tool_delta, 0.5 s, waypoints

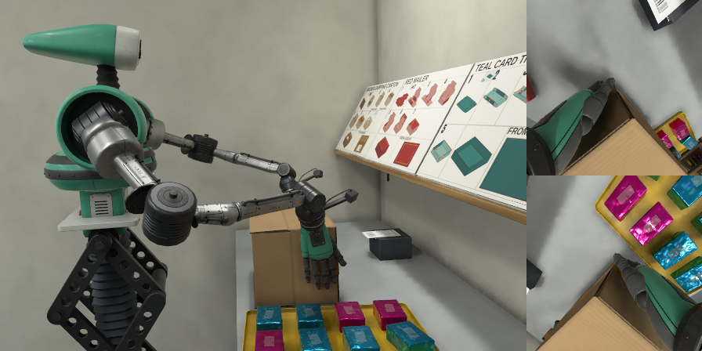R 130 358 1128, 1 38 92, 19 91 -38, 25, tips 56 104 74, 26 140 102, 4 149 107, -18 143 99, -40 123 85. L 120 364 1326, 12 38 -92, -14 -91 -40, 26, tips 56 -104 74, 26 -141 99, 4 -150 107, -17 -142 100, -40 -123 85. Base. Camera 503, -1 14 99, 100 6 0

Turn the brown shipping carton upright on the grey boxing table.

R499505489501500499502t500500500i500503496m500504496r500501499l500499500 L499496489499501500502t501501500i500499499m500497496r500497497l500500500
